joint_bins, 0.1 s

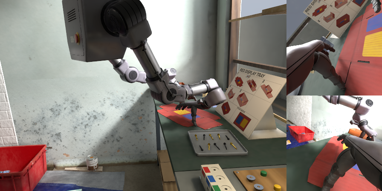R joints 25 -8 65 49 -99 -70, 457 -35 17, -34 29 -90, 12 96 26, 96, tips 16 -38 107, 29 132 105, 5 133 105, -19 133 102, -45 125 82. L joints 34 0 55 41 -55 -68, 666 159 24, 26 -10 -96, -59 77 -24, 74, tips 12 15 122, 26 -104 124, 5 -44 75, -11 -40 66, -27 -37 60. Torso joints 451. Base. Camera -312 -893 450, 49 84 -25, 85 -52 -5

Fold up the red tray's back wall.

127 128 134 122 128 128 255 128 128 128 128 128 128 128 128 128 128 128 128 128 128 128 126 128 137 125 123 133 173 126 126 129 127 134 129 128 128 128 128 128 128 128 128 128 128 128 128 128
